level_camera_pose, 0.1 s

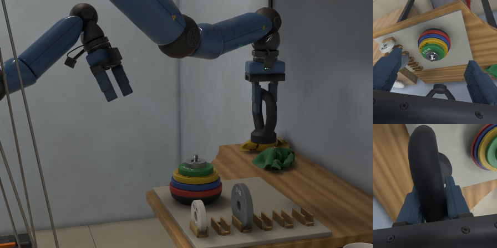R 202 322 1602, 0 100 0, -99 0 -17, 31. L -183 286 1643, 41 90 -16, 30 3 95, 94. Base. Camera 580, 0 22 98, 100 1 0
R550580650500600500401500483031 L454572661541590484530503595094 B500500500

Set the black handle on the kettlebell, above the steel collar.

R550579650500600500401500483000 L454571661541590484530503595094
